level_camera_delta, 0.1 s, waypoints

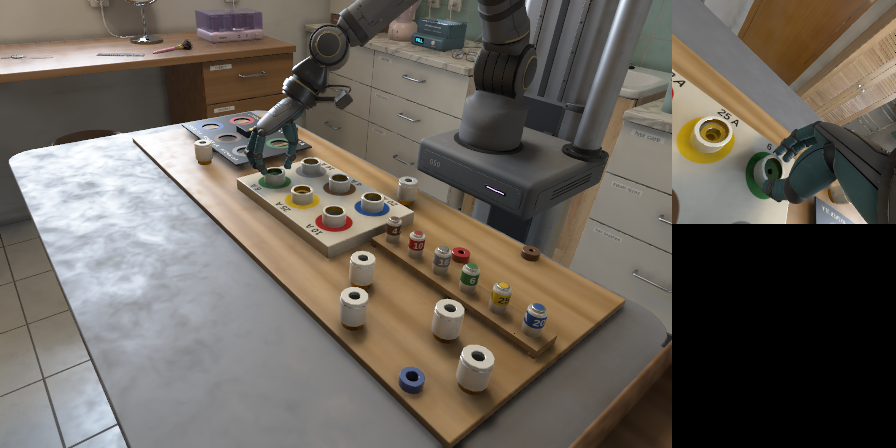R -92 342 758, 0 100 0, -89 0 -45, 33, tips 12 17 104, 20 62 105, 5 63 105. Base. Camera 408, 2 52 86, 100 -4 0

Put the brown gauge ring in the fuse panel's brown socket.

R544478481500500500503t500498500i500501500m500500500 B501500500
